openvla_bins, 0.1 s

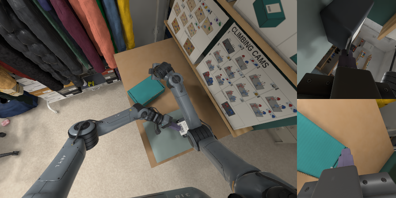R 25 -178 804, -25 -16 95, 8 -99 -15, 0. L 185 183 744, 88 45 16, 38 -47 -80, 2. Base. Head -9 69. Camera 856, 0 -36 -93

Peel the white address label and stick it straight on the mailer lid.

128 128 128 128 128 128 0 127 127 124 128 128 128 1 128 128 128 128 128
